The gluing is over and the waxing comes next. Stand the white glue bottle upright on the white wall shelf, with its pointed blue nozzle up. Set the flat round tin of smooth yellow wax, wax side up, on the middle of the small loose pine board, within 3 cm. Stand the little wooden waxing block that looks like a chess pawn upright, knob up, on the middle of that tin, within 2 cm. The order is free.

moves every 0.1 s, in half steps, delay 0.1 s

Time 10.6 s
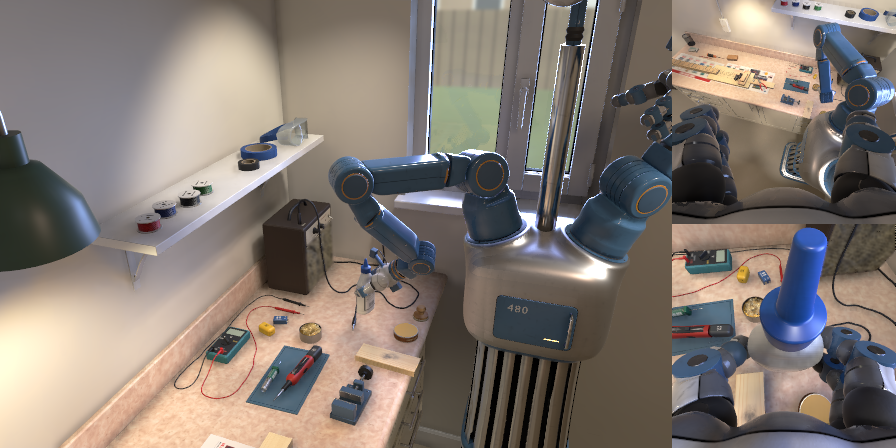C524 R514696577435563542554500584058t500460616i515541617m484540617e505599544 L630551478417555511508491599114t500572616i515429617m485429617e724545528

R428428469
R428428468
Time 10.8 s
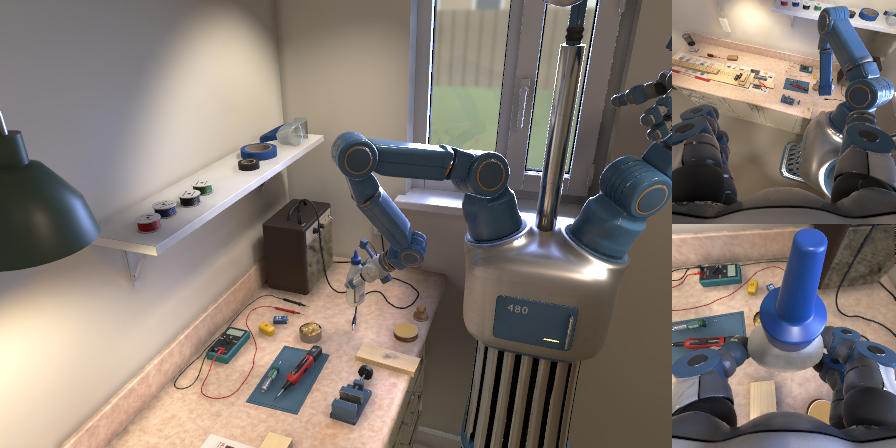C524 R507687574435563542555500584058t500460616i515541617m484540617e508584545 L630551478417555511508491599114t500572616i515429617m485429617e724545528

R428426468m502491499
R431424471
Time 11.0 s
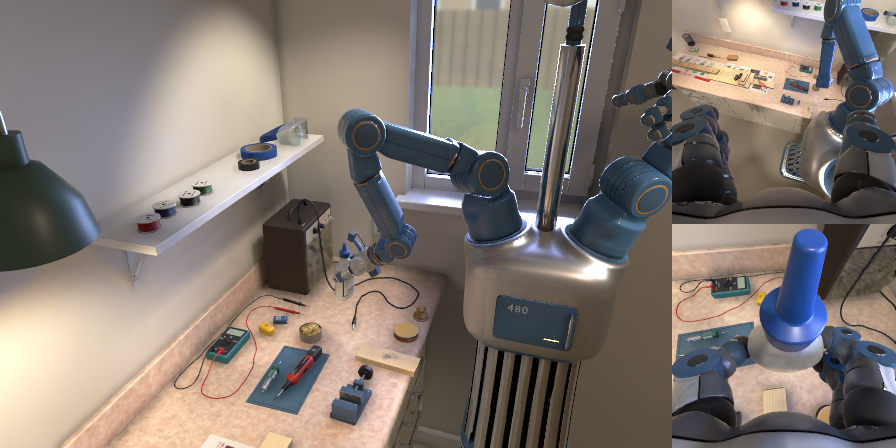C524 R499680570435563543555500584058t500460616i515541617m484540617e513571546 L630551478417555511508491599114t500572616i515429617m485429617e724545528

R432422473500502500500
R435420476
